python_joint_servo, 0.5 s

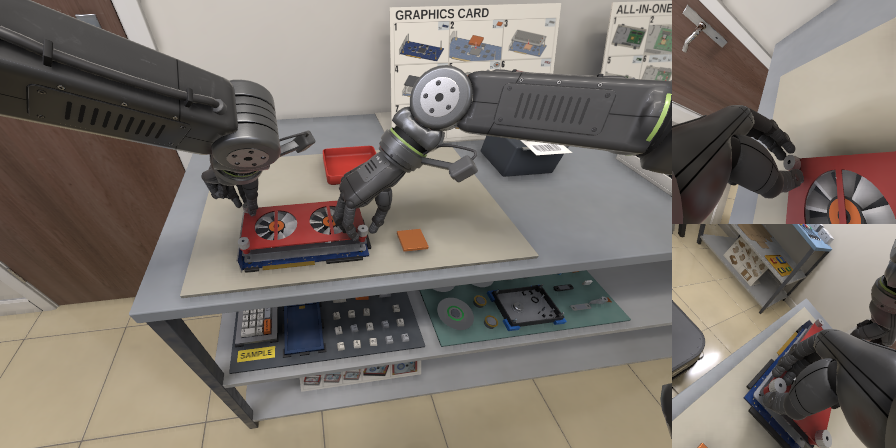R joints 114 47 -107 107 132 -60 -50, 439 -97 64, 0 -2 -100, -16 99 -2, 18, tips 15 25 105, 20 55 106, 5 55 105, -8 34 49, -19 34 44. L joints 137 14 -132 108 93 -69 114, 517 84 66, -1 0 -100, -84 -54 0, 19, tips 14 -24 104, 20 -55 105, 5 -56 105, -8 -35 49, -18 -34 44. Torso joints 533. Base. Camera 135 -13 386, 70 -10 -71, -14 -99 0
right.servo_j([1.985, 0.821, -1.873, 1.875, 2.309, -1.055, -0.877])
right.gripper.move(0.018)
right.move_thumb(0.015, 0.025, 0.105)
right.move_index(0.020, 0.055, 0.106)
right.move_middle(0.005, 0.055, 0.105)
right.move_ring(-0.008, 0.034, 0.049)
right.move_little(-0.019, 0.034, 0.044)
left.servo_j([2.388, 0.247, -2.304, 1.879, 1.619, -1.199, 1.995])
left.gripper.move(0.019)
left.move_thumb(0.014, -0.024, 0.104)
left.move_index(0.020, -0.055, 0.105)
left.move_middle(0.005, -0.056, 0.105)
left.move_ring(-0.008, -0.035, 0.049)
left.move_little(-0.018, -0.034, 0.044)
torso.move(0.533)
base.move(0.000, 0.000, 0.000)

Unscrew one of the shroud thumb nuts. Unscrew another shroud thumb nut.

right.servo_j([2.377, 0.783, -2.217, 2.277, 1.423, -0.782, 1.002])
right.gripper.move(0.022)
right.move_thumb(0.013, 0.022, 0.104)
right.move_index(0.020, 0.057, 0.106)
right.move_middle(0.006, 0.057, 0.105)
right.move_ring(-0.008, 0.034, 0.054)
right.move_little(-0.018, 0.033, 0.049)
left.servo_j([2.204, 0.687, -2.128, 1.946, 1.601, -0.744, 0.649])
left.gripper.move(0.022)
left.move_thumb(0.013, -0.021, 0.104)
left.move_index(0.020, -0.057, 0.105)
left.move_middle(0.005, -0.057, 0.105)
left.move_ring(-0.008, -0.034, 0.055)
left.move_little(-0.017, -0.032, 0.050)
